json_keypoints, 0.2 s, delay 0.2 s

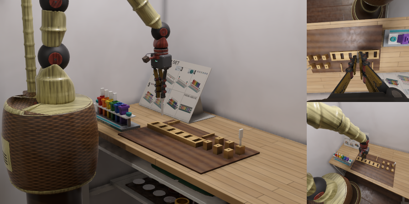R 492 -62 212, 2 -1 -100, -22 98 -2, 7. Base. Camera -406 -1923 767, 40 87 -28, 91 -42 0
{"arm": {"points": [490.4, -60.0, 331.9, 495.4, -74.6, 212.2, 489.6, -48.4, 211.8]}, "base": [0.0, 0.0, 0.000]}

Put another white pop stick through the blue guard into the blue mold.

{"arm": {"points": [451.4, 38.9, 346.7, 454.9, 28.8, 226.8, 450.8, 48.3, 226.7]}}
